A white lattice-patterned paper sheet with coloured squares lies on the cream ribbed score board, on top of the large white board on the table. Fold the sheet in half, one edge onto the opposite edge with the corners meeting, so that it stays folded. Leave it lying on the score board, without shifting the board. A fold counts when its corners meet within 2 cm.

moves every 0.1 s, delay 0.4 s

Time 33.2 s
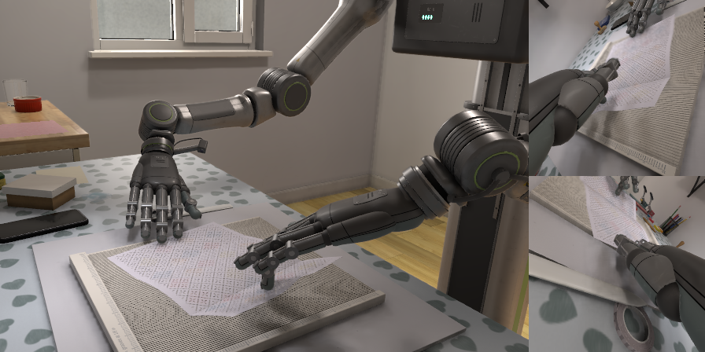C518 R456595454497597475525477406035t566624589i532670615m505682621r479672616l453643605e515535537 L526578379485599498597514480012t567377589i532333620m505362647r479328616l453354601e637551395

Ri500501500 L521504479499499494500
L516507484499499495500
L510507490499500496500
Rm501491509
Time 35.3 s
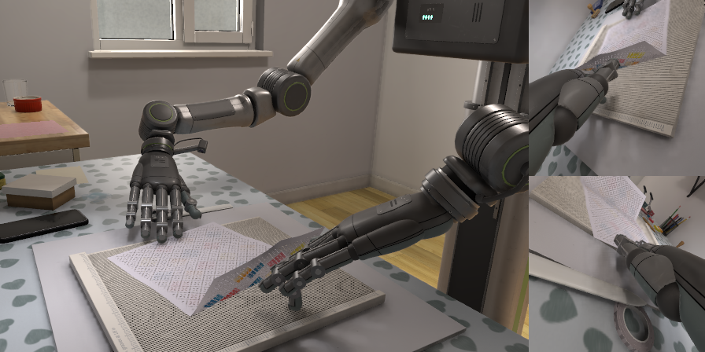C518 R456595454497597475525477406036t566624589i532671615m505683621r479672616l453643605e515535538 L530580377494600496598506480011t567377589i532333620m505362647r479328616l453354601e635551396

L486500516500500502500
L489501513500501503500
L490503512502501509500
L492504510503501514500
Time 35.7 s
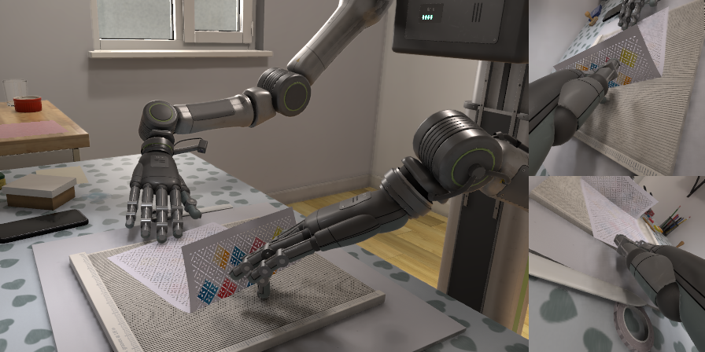C518 R456595454497597475525477406036t566624589i532671615m505682621r479672616l453643605e515535538 L521582386491600497598508480011t567377589i532333620m505362647r479328616l453354601e627555404

L492502510504501518500
Ri500499500 L491499511504501520500
Rm501492509 L488496513504501520500
L485495515504501518500
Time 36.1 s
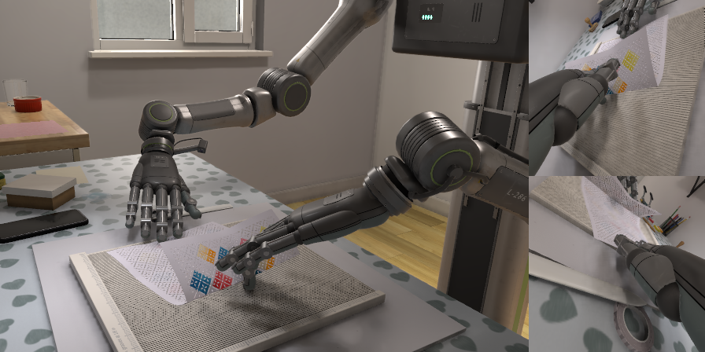C518 R456595454497597475525477406036t566624589i532671615m505682621r479672616l453643605e515535538 L517583390485599498597514480011t567377589i532333620m505363648r479328616l453354601e627557408

L483494517503501513500
L483493517501500508500
L488495513
hold
